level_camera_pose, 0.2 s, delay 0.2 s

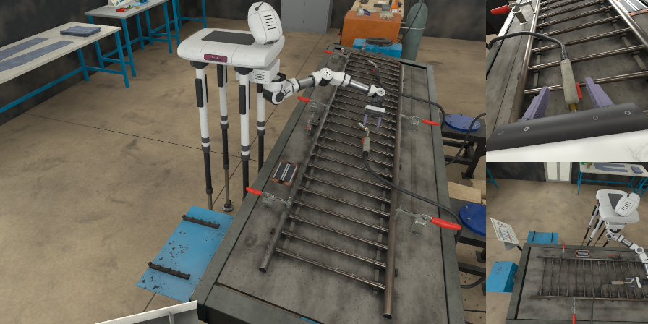R 770 1127 1953, -30 59 -75, -95 -11 29, 69. Base. Camera 1248, -1 58 81, 100 1 0
R692782738470559425405489529069 B500500500

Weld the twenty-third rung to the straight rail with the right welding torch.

R691785737
